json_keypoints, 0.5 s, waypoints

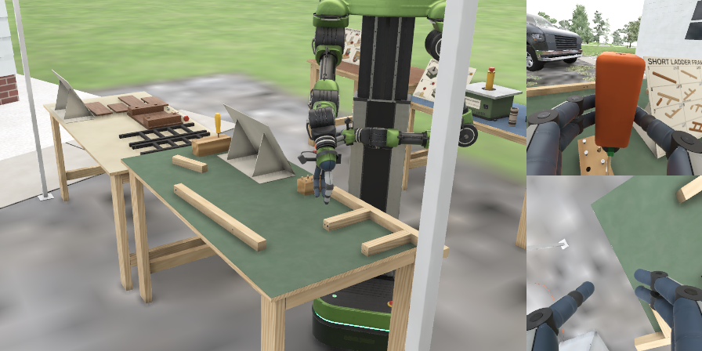R 847 -117 1083, 13 0 -99, -91 -40 -12, 49, tips 0 -34 145, 12 33 147, -12 33 146. L 140 -226 1019, 37 -92 -12, -93 -37 0, 35, tips 0 27 145, 12 -26 146, -12 -25 146. Base. Camera 2466 94 1815, -90 -22 -38, -24 97 0
{"right": {"points": [831.7, -117.4, 1201.8, 878.8, -103.3, 1087.0, 815.9, -130.8, 1078.7], "thumb": [0.0, -33.6, 145.5], "index": [11.5, 32.7, 146.5], "middle": [-11.5, 32.7, 146.3]}, "left": {"points": [96.1, -115.6, 1033.6, 114.3, -236.4, 1018.7, 165.6, -216.2, 1018.8], "thumb": [0.0, 26.7, 144.8], "index": [11.5, -25.6, 145.9], "middle": [-11.5, -25.5, 145.7]}, "base": [0.0, 0.0, 0.000]}

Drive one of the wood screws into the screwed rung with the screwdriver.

{"right": {"points": [831.7, -117.3, 1201.8, 878.8, -103.3, 1087.0, 816.0, -130.7, 1078.6], "thumb": [0.0, -33.8, 145.5], "index": [11.5, 32.8, 146.5], "middle": [-11.5, 32.8, 146.3]}, "left": {"points": [96.1, -114.8, 1029.6, 121.3, -232.9, 1014.3, 158.6, -218.1, 1014.4], "thumb": [0.0, -8.8, 128.2], "index": [11.5, 2.9, 135.7], "middle": [-11.5, 3.4, 133.9]}, "base": [0.1, 0.0, 0.000]}
